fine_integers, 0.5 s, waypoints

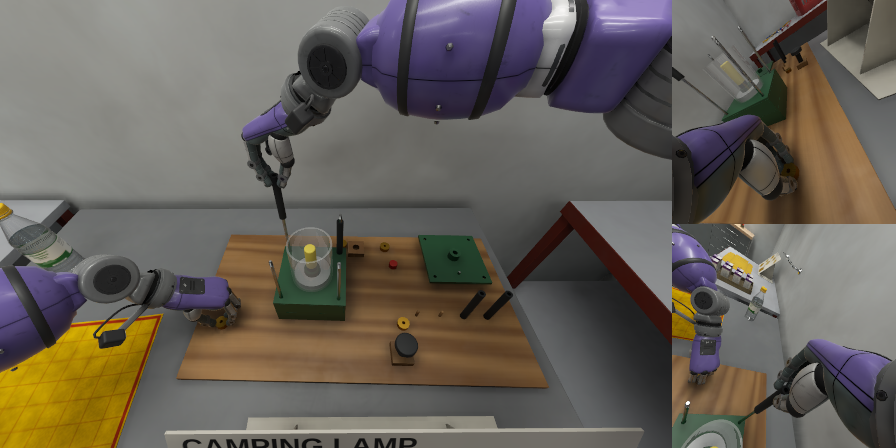R 532 102 1016, 3 2 -100, 44 90 3, 7, tips 15 36 124, 24 57 125, 6 59 125, -10 41 63. L 402 236 756, 0 0 -100, -34 94 0, 15, tips 15 -27 125, 24 -59 125, 6 -56 126, -10 -43 56. Base. Head 0 47. Camera 174 0 1288, 68 0 -73, 0 -100 0
53239,10233,101568,7013,30383,384,703,1511,3604,12431,2423,5703,12521,629,5911,12480,-986,4098,6306,40155,23581,75565,5435,-30923,-5,1503,1532,-2749,12453,2440,-5925,12550,608,-5579,12579,-986,-4320,5611,0,0,0,17,8200

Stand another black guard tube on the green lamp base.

53215,10232,101010,9456,29637,355,335,1505,3854,12314,2301,5574,12476,628,5837,12455,-984,4094,6375,40136,23580,75541,5434,-30918,-3,32,1769,-4727,11862,2166,-4795,12148,627,-4887,12283,-984,-4280,5609,-7,2,0,16,8192
